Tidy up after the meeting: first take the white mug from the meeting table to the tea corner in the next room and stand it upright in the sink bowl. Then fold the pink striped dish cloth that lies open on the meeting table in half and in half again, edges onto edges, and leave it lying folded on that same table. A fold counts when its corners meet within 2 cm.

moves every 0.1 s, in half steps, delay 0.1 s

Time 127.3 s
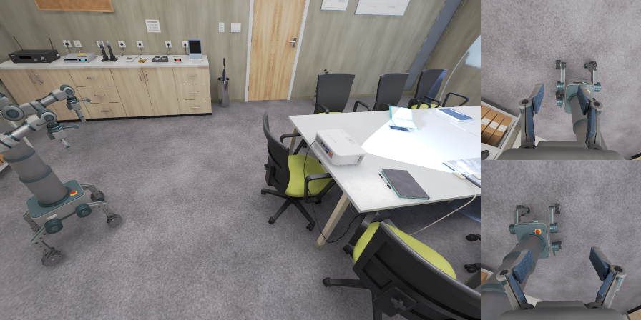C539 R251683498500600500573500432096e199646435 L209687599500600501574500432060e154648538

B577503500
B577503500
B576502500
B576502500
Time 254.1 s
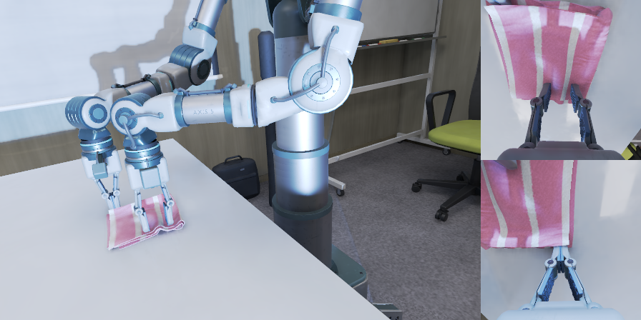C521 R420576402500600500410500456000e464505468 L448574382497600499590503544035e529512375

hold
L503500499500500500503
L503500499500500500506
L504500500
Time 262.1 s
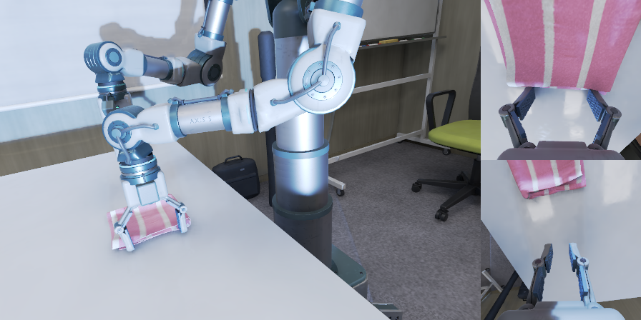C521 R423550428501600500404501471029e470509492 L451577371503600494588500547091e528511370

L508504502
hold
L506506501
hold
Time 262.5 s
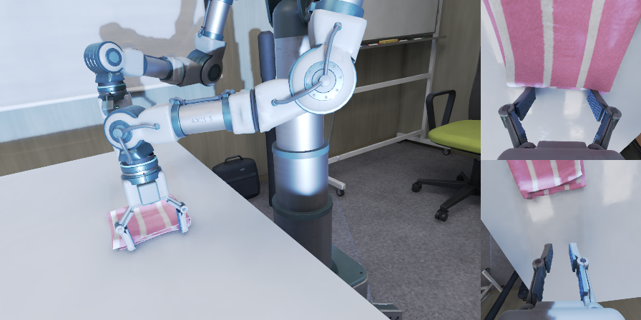C521 R423550428501600500404501471029e470509492 L451577371503600494588501547091e529512370

hold
L506500501
L504496500
L504490500e499500506
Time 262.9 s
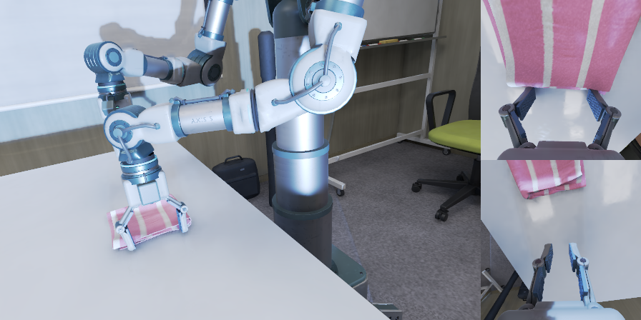C521 R423550428501600500404501471029e470509492 L451577372503600494588500547090e529512370

L504480497500502500497
L504472493502502501496
L503468481505500503492
L505462467511500505494
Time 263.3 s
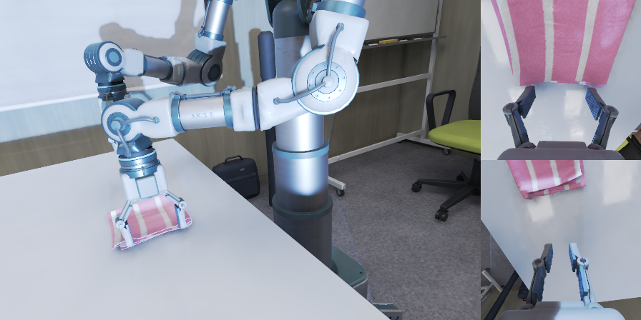C521 R423550428501600500404501471029e470509492 L451573370503600495589500546085e530512370

L507454454516500508492
L509448446518502509500
L508448444518502509483
L509450446518502509500
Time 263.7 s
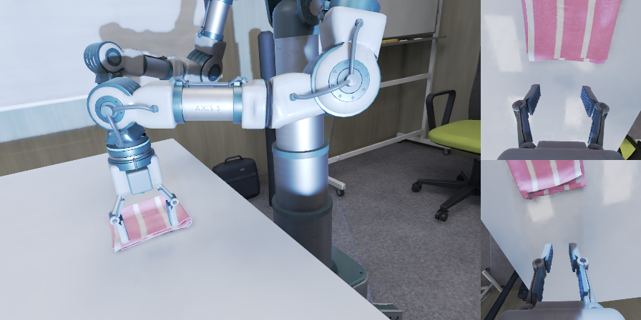C521 R423550428501600500404501471029e470509492 L453563361497600506589500545069e534512364

L507452450516502508496
L507462459513500506500
L505472471509500504500
L504484487506500501500
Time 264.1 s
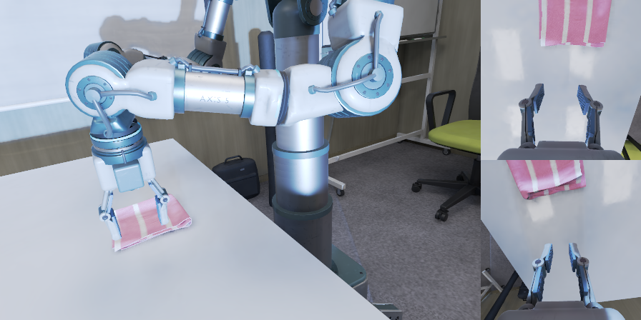C521 R423550428501600500404501471029e470509492 L454555351492598516589500545060e537511356

hold
L500498500500500500500
hold
L501498503499500502503
L501504512496500498500
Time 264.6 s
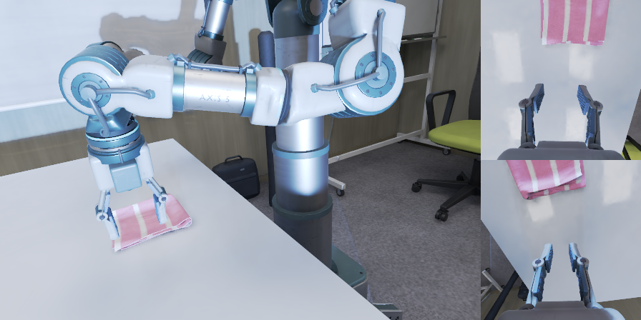C521 R423550428501600500404501471029e470509492 L454554350491598519590500545060e537510355

L499514524493498496505
L498524539487498494500
L498532553484498492504e488506538
L497534556482498491500e483506543
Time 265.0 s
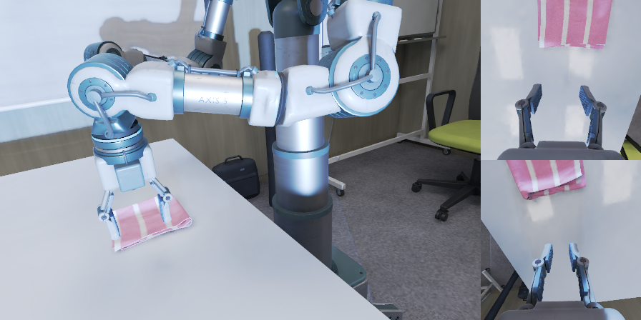C521 R423550428501600500404501471029e470509492 L453557354493599514589500545067e536511358

L496534558481498493504
L497536556481496493500
L498536553482496491500
L498534539487498494500
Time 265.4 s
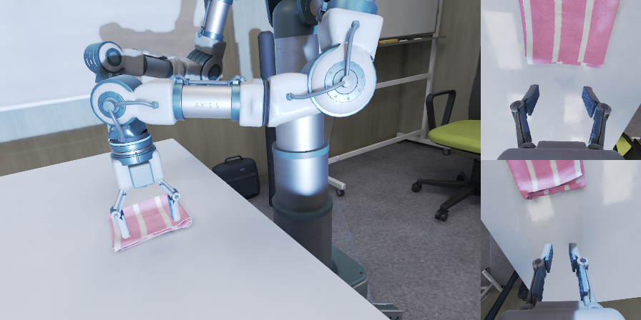C521 R423550428501600500404501471029e470509492 L452564365499600502588500547075e533512367

L499530524493500496500
L502526510
L501522503
L503518499
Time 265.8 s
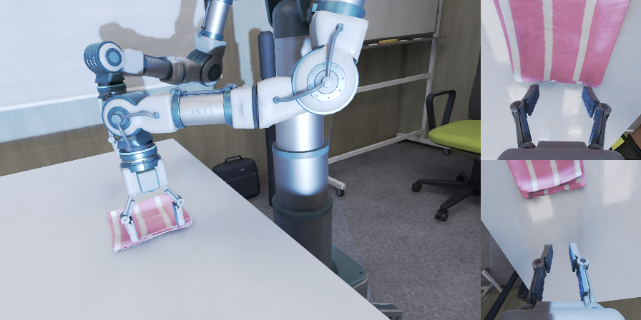C521 R423550428501600500404501471029e470509492 L452573372503600493588500548075e530512371

L503512499
L503506499
L503506499
hold
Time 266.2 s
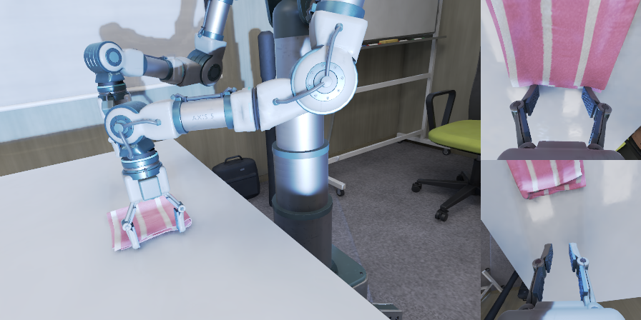C521 R423550428501600500404501471029e470509492 L451576372503600494588501548076e530512371

L503504499500500500500
hold
hold
L504500500
L503494499
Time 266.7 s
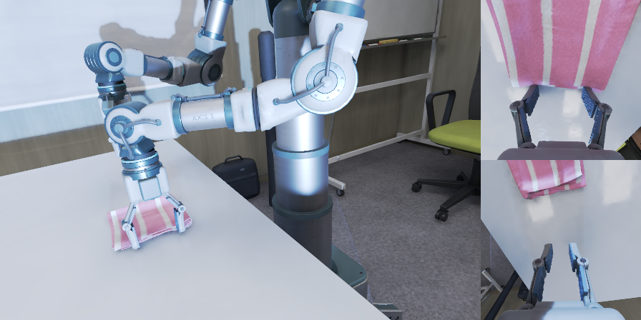C521 R423550428501600500404501471029e470509492 L451576372503600494588501548076e530512371

L503486499
L499480497500504500492
L488480496500518500500
L477484493500532500485
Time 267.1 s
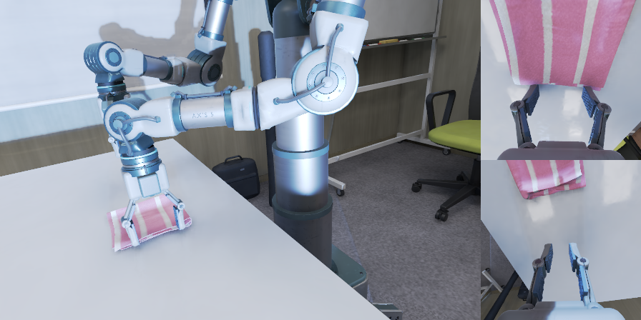C521 R423550428501600500404501471029e470509492 L451574372503600494588500547074e530512371

L469488491500542500500
L464490491502548501489
L464492491502550501500
L465492489502550501488
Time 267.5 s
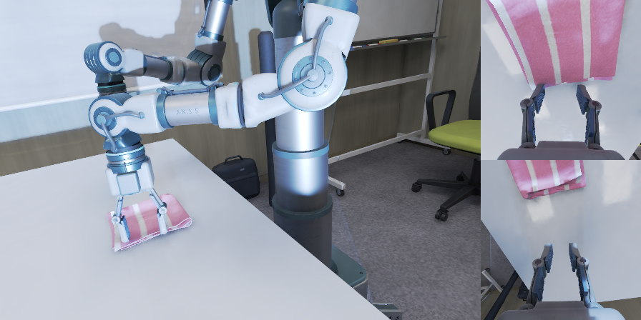C521 R423550428501600500404501471029e470509492 L446572371501600493597500524057e524509366

L464492491502550501500
L464492491502550501493
L470496492502542501500
L480500495502530501500
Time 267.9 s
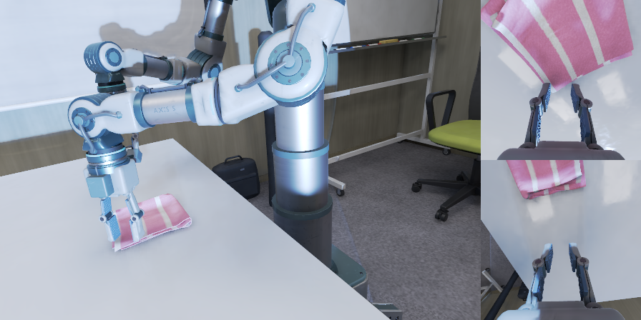C521 R423550428501600500404501471029e470509492 L437570369499600494598500482034e516505361

L490504497502516501500
L498504499
L502502501
L502498501500500500500
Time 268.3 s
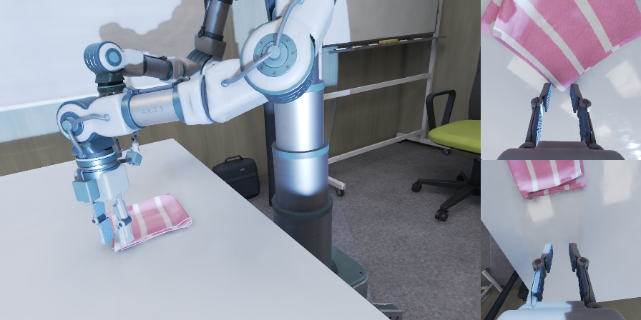C521 R423550428501600500404501471029e470509492 L433572368498600495595500468034e513503360

hold
hold
L503502499
L505506498
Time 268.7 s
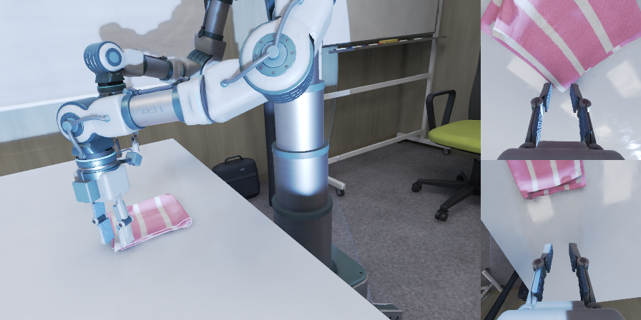C521 R423550428501600500404501471029e470509492 L433572368498600495595500468034e513503360

L505510498
L504510497
L504506497
L504504497
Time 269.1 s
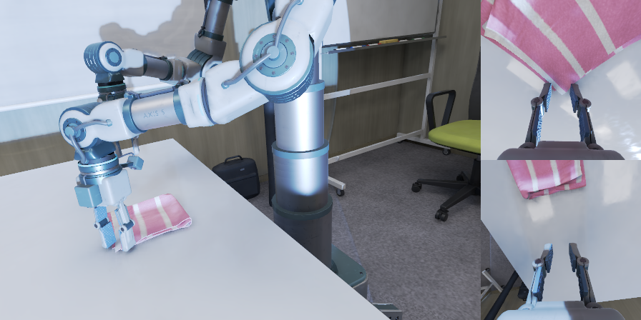C521 R423550428501600500404501471029e470509492 L434574368498600495595500468034e513503361

L504504497500500500497
L504504497500500500508
hold
hold
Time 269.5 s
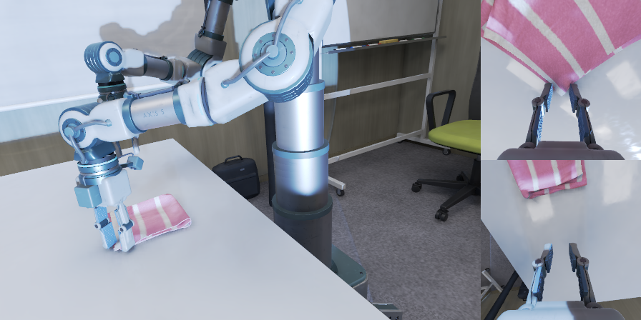C521 R423550428501600500404501471029e470509492 L434574368499600495595500468031e513503361

L503504499499500502497
L504504497499500502496
hold
L505504498
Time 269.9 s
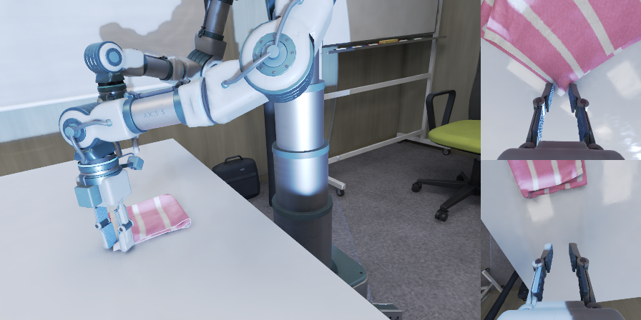C521 R423550428501600500404501471029e470509492 L434574368498600495595500468028e513503360

hold
hold
L505504498500500500497
L505504498500500500496
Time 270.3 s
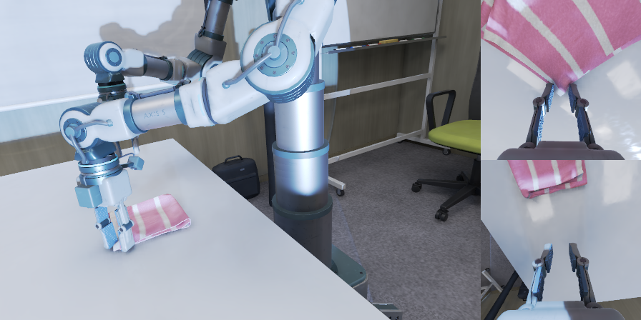C521 R423550428501600500404501471029e470509492 L434574368498600495595500468028e513503360

L505504498
L505504498
hold
L505504498
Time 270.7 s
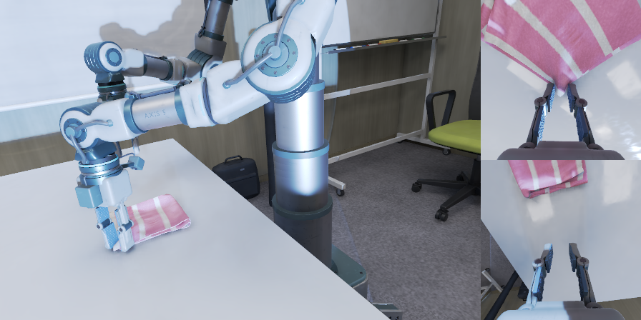C521 R423550428501600500404501471029e470509492 L434574367498600495595500468025e513503360

hold
L505504498
hold
hold
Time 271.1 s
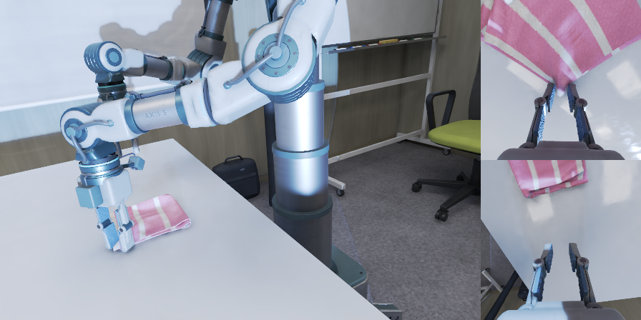C521 R423550428501600500404501471029e470509492 L434574367498600495595500468024e514503360

L505500498
L505494498
L503486499
L503478499500498500503
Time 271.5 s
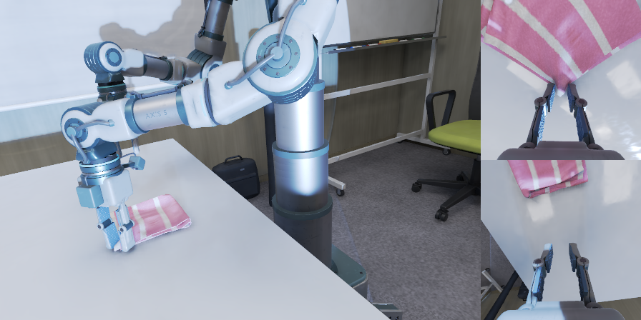C521 R423550428501600500404501471029e470509492 L435574367498600495595500468025e514504360

L507472495502494501500
L512470488504488502506
L525466472509472500500e528510489
L537462461513460500506
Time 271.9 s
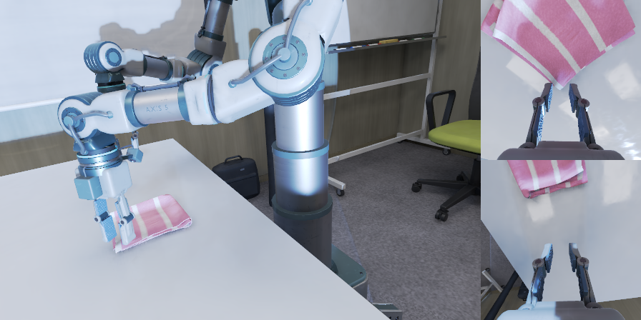C521 R423550428501600500404501471029e470509492 L435569367498600496596501471030e516504358

L546458453515452501500
L546458452517448502506
L546458452517448502500
L544460453516450499503
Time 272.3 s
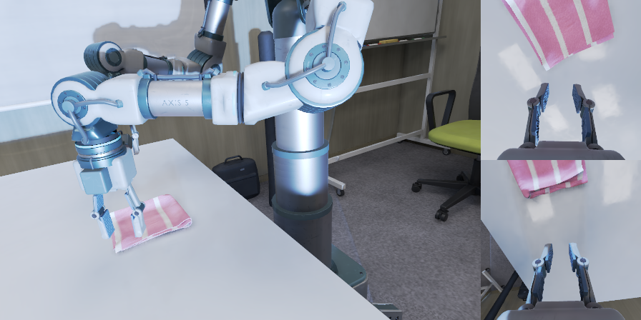C521 R423550428501600500404501471029e470509492 L443561358497600505600503500043e527508354

L537468462513460500500
L527476473509472500500
L513486487504486500500
hold
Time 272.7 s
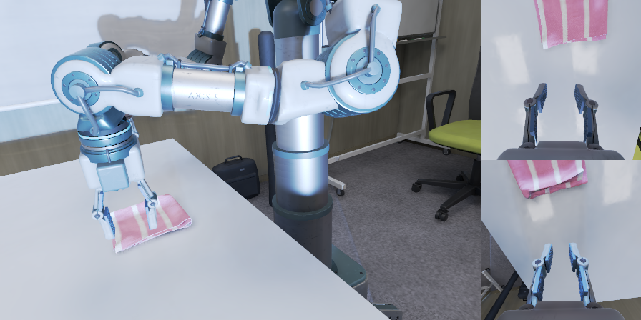C521 R423550428501600500404501471029e470509492 L452554349492599515594502535050e535509353

hold
hold
hold
hold
